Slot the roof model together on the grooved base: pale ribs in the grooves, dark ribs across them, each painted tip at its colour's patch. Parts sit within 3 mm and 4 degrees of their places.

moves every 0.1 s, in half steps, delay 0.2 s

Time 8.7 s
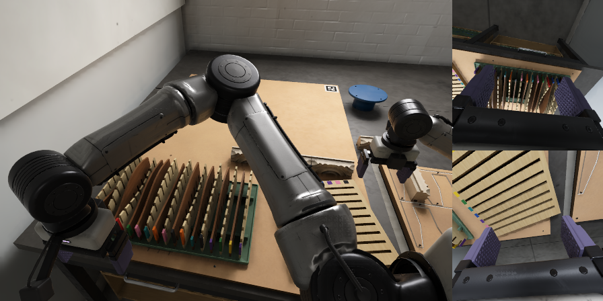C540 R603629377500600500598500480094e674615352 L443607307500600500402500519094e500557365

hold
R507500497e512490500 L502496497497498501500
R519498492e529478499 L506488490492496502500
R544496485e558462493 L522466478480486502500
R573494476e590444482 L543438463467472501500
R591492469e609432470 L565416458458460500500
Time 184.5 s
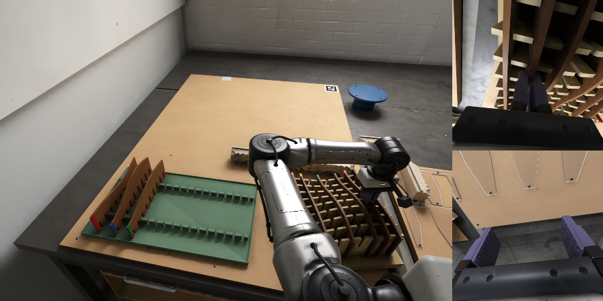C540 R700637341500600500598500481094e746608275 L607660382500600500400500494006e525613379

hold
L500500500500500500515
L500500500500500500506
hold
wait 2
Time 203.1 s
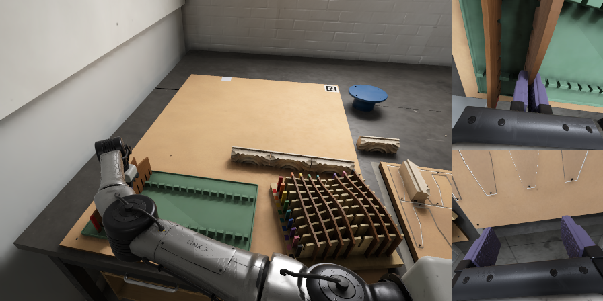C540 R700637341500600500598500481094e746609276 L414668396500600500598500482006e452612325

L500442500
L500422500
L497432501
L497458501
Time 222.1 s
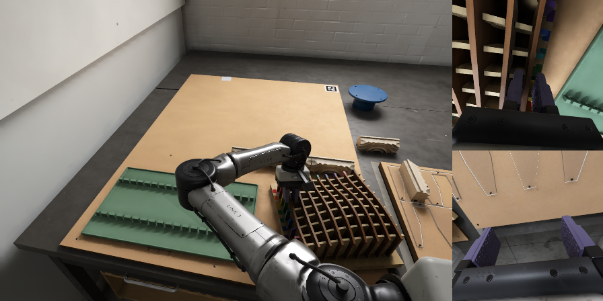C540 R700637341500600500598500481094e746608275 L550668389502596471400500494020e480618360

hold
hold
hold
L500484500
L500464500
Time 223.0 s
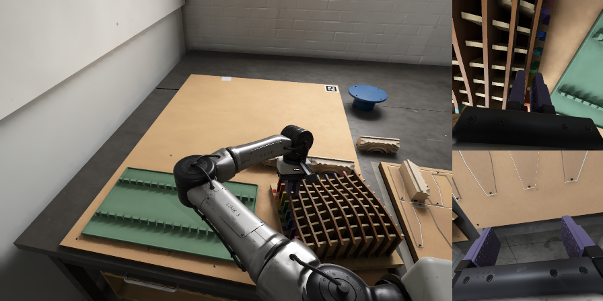C540 R700637341500600500598500481094e746608275 L550657389502596471400500494012e480615360

L422410514500500500540
L404444517500500500540e454466456
L398474518499500502540e455470454
L408492517499500502540e462482458
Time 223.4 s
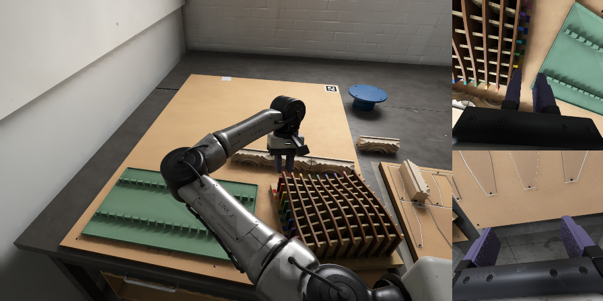C540 R700637341500600500598500481094e746608275 L538636392502596471400500494025e475606356

L437502511500500500540
L466502505500500500540
L489500503500500500537
hold
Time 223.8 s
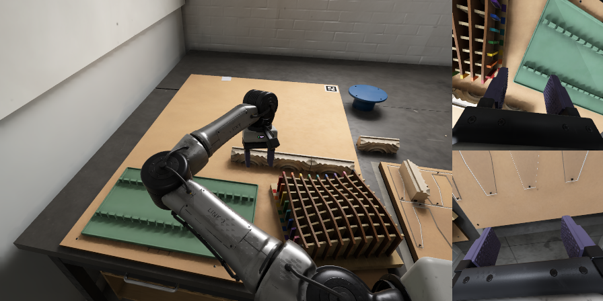C540 R700637341500600500598500481094e746608275 L522634395502596471400500494061e468603348

hold
L500500500
hold
hold
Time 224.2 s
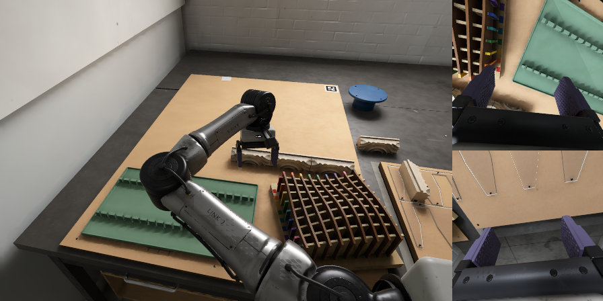C540 R700637341500600500598500480094e746608275 L521634395502596471400500494093e467603348

hold
hold
hold
hold
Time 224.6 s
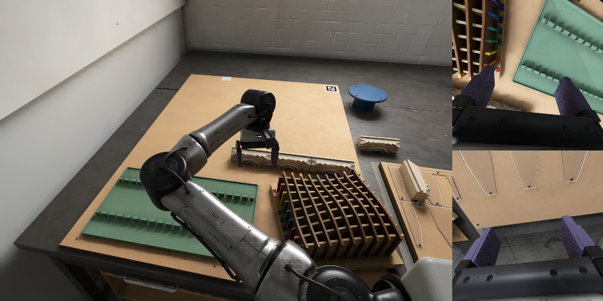C540 R700637341500600500598500481094e746608275 L521634395502596471400500494093e467603348

hold
hold
hold
hold
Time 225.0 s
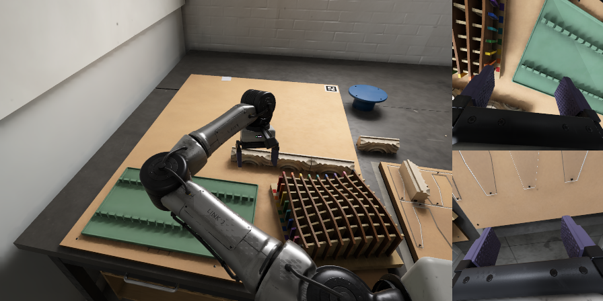C540 R700637341500600500598500481094e746608275 L521634395502596471400500494093e467603348

done
